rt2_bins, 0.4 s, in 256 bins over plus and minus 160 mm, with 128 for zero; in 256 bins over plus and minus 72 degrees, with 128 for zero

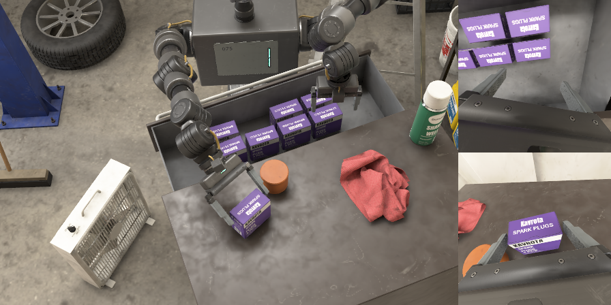R 801 4 1599, 61 58 -54, 68 -73 0, 110. L 440 261 1504, 0 0 -100, 0 100 0, 110. Camera 1427 63 2869, -52 -7 -85, 0 100 -8

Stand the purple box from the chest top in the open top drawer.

0 131 131 124 128 128 128 0 128 128 128 128 128 128 0
